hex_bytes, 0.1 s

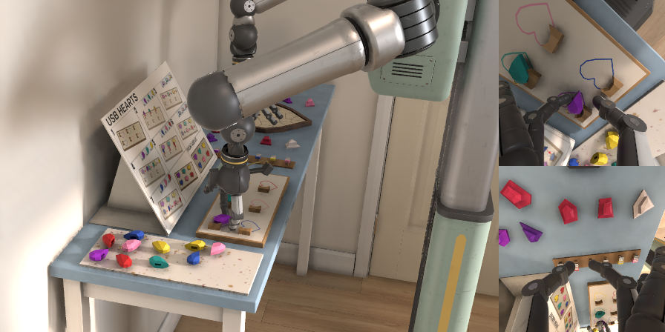R 19 776 1872, 3 99 -15, 97 -7 -23, 19, tips 0 -19 145, 23 103 129, 0 18 146, -23 96 135. L -4 835 1427, -4 100 9, 34 9 -94, 32, tips 0 26 145, 23 -102 129, 0 -24 147, -23 -102 130. Base. Camera 1669, 2 44 90, 100 -5 0

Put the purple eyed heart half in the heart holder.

800800800800800800D708008008008008008008008008008008008007D48117F9800800800BD6800800800800800800800800800800800800800800800
